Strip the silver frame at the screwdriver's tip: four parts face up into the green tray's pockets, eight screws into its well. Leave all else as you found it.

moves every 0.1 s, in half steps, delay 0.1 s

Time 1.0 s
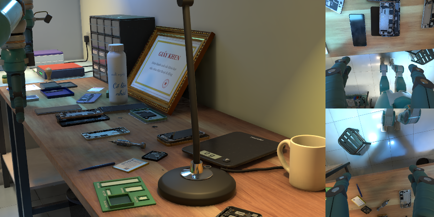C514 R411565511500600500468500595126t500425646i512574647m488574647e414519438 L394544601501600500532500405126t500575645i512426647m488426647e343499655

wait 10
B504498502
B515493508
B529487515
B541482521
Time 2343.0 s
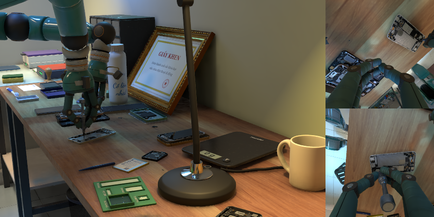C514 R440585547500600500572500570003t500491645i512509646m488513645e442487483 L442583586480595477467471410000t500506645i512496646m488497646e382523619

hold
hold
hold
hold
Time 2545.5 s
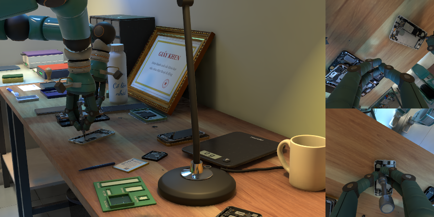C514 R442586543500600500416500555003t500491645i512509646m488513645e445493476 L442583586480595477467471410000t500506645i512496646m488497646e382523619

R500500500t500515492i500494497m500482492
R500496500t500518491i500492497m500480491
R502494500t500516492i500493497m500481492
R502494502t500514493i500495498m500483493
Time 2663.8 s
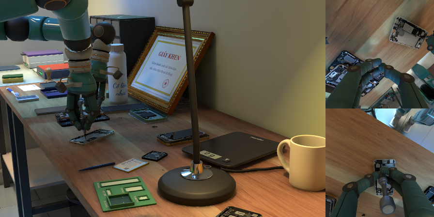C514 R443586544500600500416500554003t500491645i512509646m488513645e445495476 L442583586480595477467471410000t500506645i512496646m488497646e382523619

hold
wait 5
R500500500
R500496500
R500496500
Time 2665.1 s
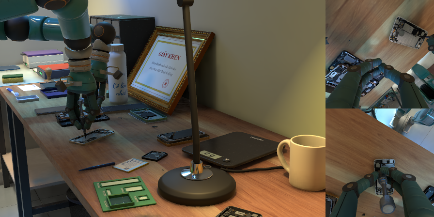C514 R443585544500600500416500554004t500490645i512509646m488513646e445494476 L443583586480595477467471410000t500506645i512496646m488497646e382523619

hold
R500504500
hold
R500504498t500515493i500494498
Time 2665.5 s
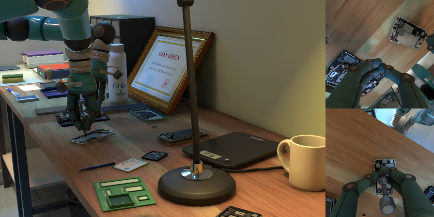C514 R443586544500600500416500554004t500490645i512509646m488513646e445495476 L442583586480595477467471410000t500506645i512496646m488497646e382523619

Rt500517491i500492496m500480490
Rt500520490i500490496m500478490
Rt500521489m500477489
R500504500i500490496
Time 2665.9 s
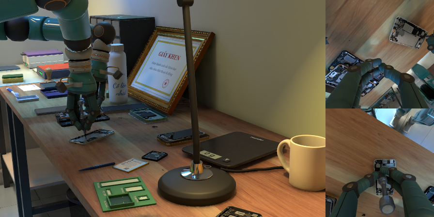C514 R443586543500600500416500554003t500491645i512509646m488513645e445495476 L442583586480595477467471410000t500506645i512496646m488497646e382523619

hold
hold
hold
hold
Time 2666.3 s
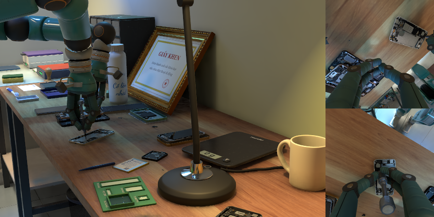C514 R443586544500600500416500554003t500491645i512509646m488513645e445495476 L442583586480595477467471410000t500506645i512496646m488497646e382523619

hold
hold
hold
hold
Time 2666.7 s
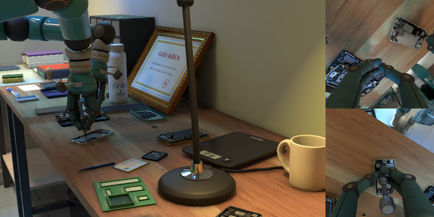C514 R443586544500600500416500554003t500491645i512509646m488513645e445495476 L442583586480595477467471410000t500506645i512496646m488497646e382523619

hold
R500500498e498496502
R500496498e498494502
R500496500t500518491i500492497m500479491e498494500
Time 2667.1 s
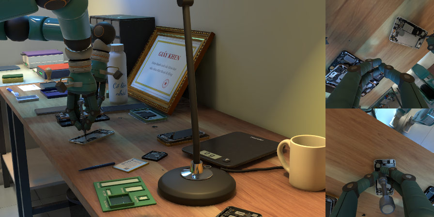C514 R443585543500600500416500554003t500491645i512509646m488513645e445494476 L443583586480595477467471410000t500506645i512496646m488497646e382523619

Rt500514493i500495498m500483492
hold
R500500500m500482492
hold
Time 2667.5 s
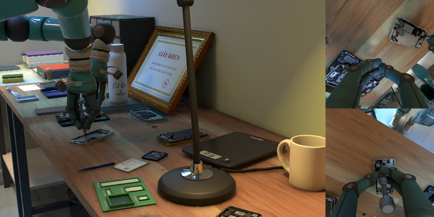C514 R443585543500600500416500554004t500490645i512509646m488513646e445494476 L443583586480595477467471410000t500506645i512496646m488497646e382523619

R500506500
hold
R500504500t500515493i500494498
Rt500518491i500492497m500480491
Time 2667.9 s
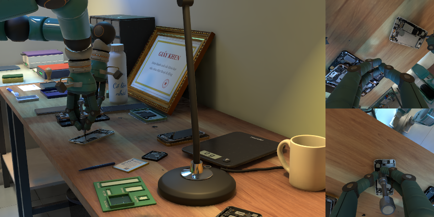C514 R443586543500600500416500554004t500490645i512509646m488513646e445494476 L442583586480595477467471410000t500506645i512496646m488497646e382523619

Rt500520490i500491496m500478490
Rt500521489i500490495m500478489
hold
R500504500i500490496
hold
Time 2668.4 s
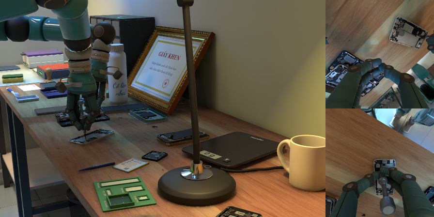C514 R443586543500600500416500554003t500491645i512509646m488513645e445494476 L442583586480595477467471410000t500506645i512496646m488497646e382523619

hold
hold
hold
hold
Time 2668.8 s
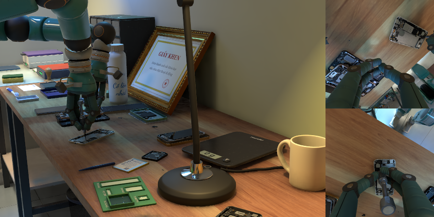C514 R443586543500600500416500554003t500491645i512509646m488513645e445494476 L442583586480595477467471410000t500506645i512496646m488497646e382523619

hold
hold
hold
hold
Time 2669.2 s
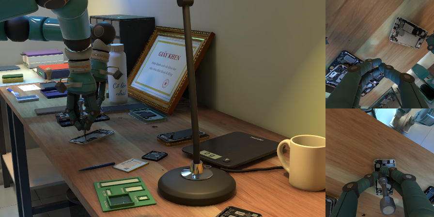C514 R443586543500600500416500554003t500491645i512509646m488513645e445494476 L442583586480595477467471410000t500506645i512496646m488497646e382523619

R502504500500478500500
R502504502500456500500
R504504501498440500500e502506500
R504504499498432500500
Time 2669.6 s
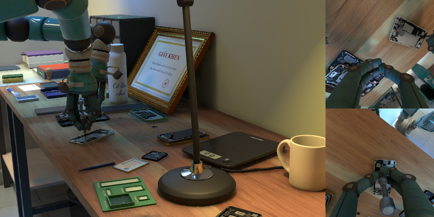C514 R443586544500600500407500536003t500491645i512509646m488513645e445495476 L442583586480595477467471410000t500506645i512496646m488497646e382523619

R504504501498426500500
R504504501500426500500t500518490i500492496m500479490e502508500
R502504502500426500500t500520489i500490496m500478489
R502504502500426500500
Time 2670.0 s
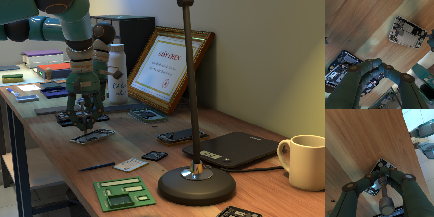C514 R444586544500600500401500483003t500491645i512509646m488513645e445497476 L442583586480595477467471410000t500506645i512496646m488497646e382523619

R502504502498426500500e502508500
R502504502498426500500
R500504502500426500500
R500504502500426500500e500504502
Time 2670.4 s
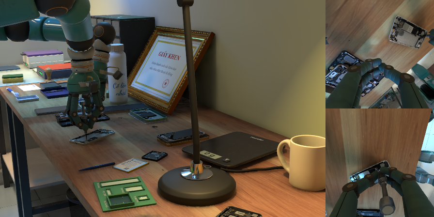C514 R444586544500600500420500440003t500491645i512509646m488513645e446498476 L442583586480595477467471410000t500506645i512496646m488497646e382523619

R500504502500426500500
R500506502500430500500
R500504500500456500500t500515493i500494498m500482492
R500504500t500516492m500481491
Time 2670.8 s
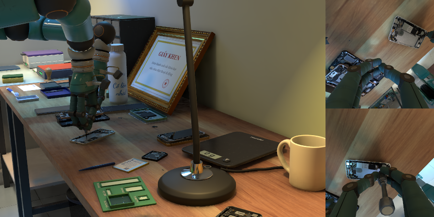C514 R444586545500600500461500408003t500491645i512509646m488513645e446499476 L442583586480595477467471410000t500506645i512496646m488497646e382523618

Rt500518490i500492496m500479490
Rt500521489i500490495m500478489
Ri500490496
Rt500520489
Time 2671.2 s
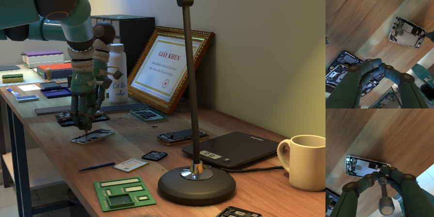C514 R444586545500600500468500405003t500491645i512509645m488513645e446500476 L442583586480595477467471410000t500506645i512496646m488497646e382523618

hold
hold
hold
hold
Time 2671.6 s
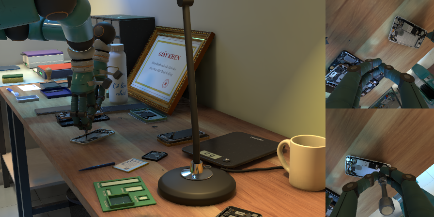C514 R444586545500600500468500405003t500491645i512509646m488513645e446500476 L442583586480595477467471410000t500506645i512496646m488497646e382523618

hold
hold
hold
hold
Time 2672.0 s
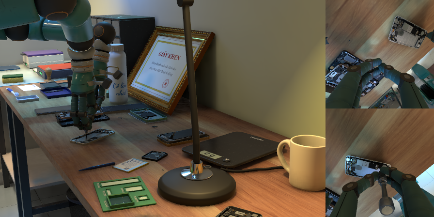C514 R444586545500600500468500405003t500491645i512509646m488513645e446500476 L442583586480595477467471410000t500506645i512496646m488497646e382523618

hold
R500500500
R500496500
R500496500500500500500
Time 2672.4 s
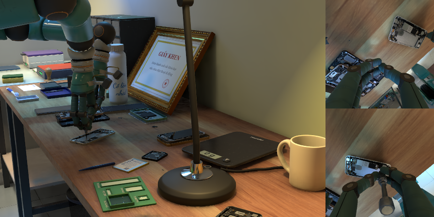C514 R444586545500600500468500405003t500491645i512509646m488513645e446499476 L442583586480595477467471410000t500506645i512496646m488497646e382523618

R502496500t500515493i500494498m500482492
Rt500514493i500495498
R504498499
R502500502
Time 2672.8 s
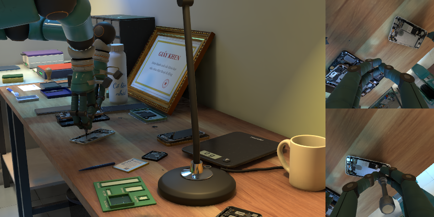C514 R444585545500600500468500405004t500490645i512509646m488513645e446499475 L443583586480595477467471410000t500506645i512496646m488497646e382523618

R500504502
R500506500
hold
R500504498
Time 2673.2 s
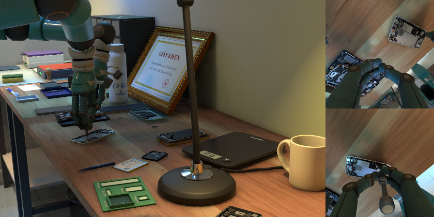C514 R445586545500600500468500405004t500490645i512509646m488513645e446500476 L443583586480595477467471410000t500506645i512496646m488497646e382523618

R500506500
Rt500516493i500494498
Rt500518491i500492497m500480491
Rt500520490i500491496m500479490
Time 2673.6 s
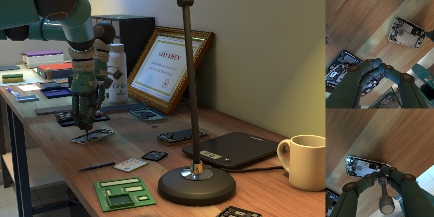C514 R445586545500600500468500405004t500490645i512509646m488513645e446500476 L442583586480595477467471410000t500506645i512496646m488497646e382523618

Rt500521489i500490496m500478490
hold
hold
hold
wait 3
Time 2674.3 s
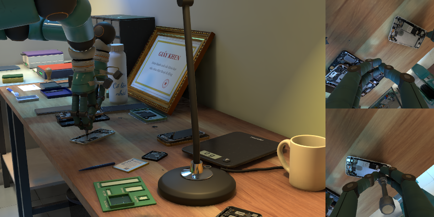C514 R445586545500600500468500405003t500491645i512509646m488513645e446500476 L442583586480595477467471410000t500506645i512496646m488497646e382523618

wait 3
R500500498
R500494498
hold
Rt500515493i500494498m500482492
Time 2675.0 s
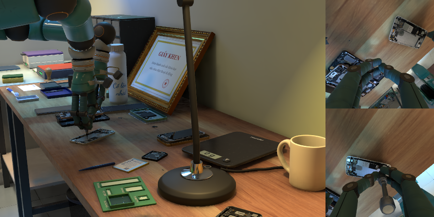C514 R445585545500600500468500405003t500491645i512509646m488513646e446499475 L443583586480595477467471410000t500506645i512496646m488497646e382523618

Rt500514493i500495498
R500502500
R500504500
R500506500
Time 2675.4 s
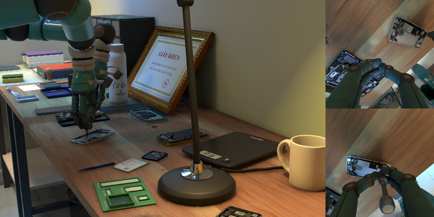C514 R445585545500600500468500405004t500490645i512509646m488513646e446500475 L443583586480595477467471410000t500506645i512496646m488497646e382523618

hold
R500504500
hold
Rt500515493i500494498
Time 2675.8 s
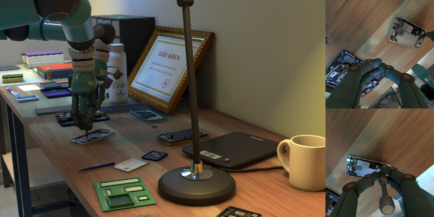C514 R445586545500600500468500405004t500490645i512509646m488513645e446500475 L442583586480595477467471410000t500506645i512496646m488497646e382523618

Rt500518491i500492497m500480491
Rt500520490i500490496m500478490
Rt500521489i500489495m500478489
hold
